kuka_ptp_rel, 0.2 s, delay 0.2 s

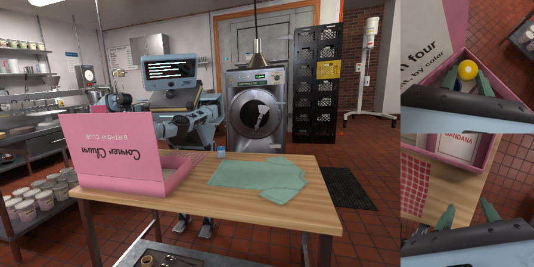R joints 132 48 -73 130 98 -96 52, 421 -162 151, 17 11 -98, 53 -84 0, 60. L joints 117 -9 -66 38 73 -59 -13, 732 -126 72, 37 -53 -76, -81 -58 0, 41. Torso joints 255. Base. Camera 1428 715 436, -90 -38 -24, -37 93 -7

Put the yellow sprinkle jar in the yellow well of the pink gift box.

L: PTP_REL {A1 -0.27, A2 -0.09, A3 0.00, A4 -0.19, A5 -0.10, A6 0.25, A7 -0.18}
L: GRIP(32.0)
